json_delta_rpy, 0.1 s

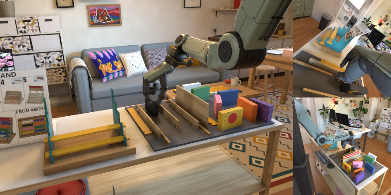R 452 -391 118, 5 3 -100, 93 37 6, 9, tips 19 36 149, 21 76 150, 8 52 90, -13 48 80. Base. Camera 277 491 469, 21 -91 -35, -98 -22 -4

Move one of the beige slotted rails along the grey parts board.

{"arm": {"position": {"x": 8.6, "y": 0.9, "z": -9.5}, "rotation": {"roll": 0.0, "pitch": 0.0, "yaw": 2.0}}}
